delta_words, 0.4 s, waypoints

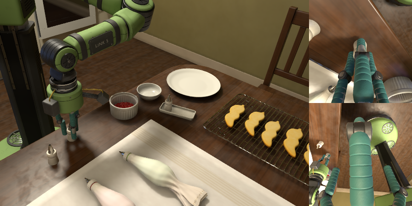R -492 256 463, 0 100 0, -100 0 -8, 102. L -198 523 566, 0 100 0, -56 0 83, 23. Camera 551, 4 59 81, 100 -6 0

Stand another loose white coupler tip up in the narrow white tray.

L up 12 tipaway 0 close 5
